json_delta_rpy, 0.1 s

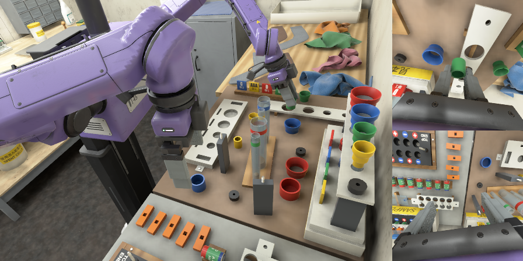R 412 -314 257, 0 0 -100, -13 99 0, 94. L 572 159 78, 41 -6 -91, 14 99 0, 29. Base. Camera 579 -599 583, -35 70 -63, 93 32 -16

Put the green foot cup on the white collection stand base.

{"left": {"position": {"x": -19.5, "y": -12.8, "z": 1.6}, "grip": 0.25}}
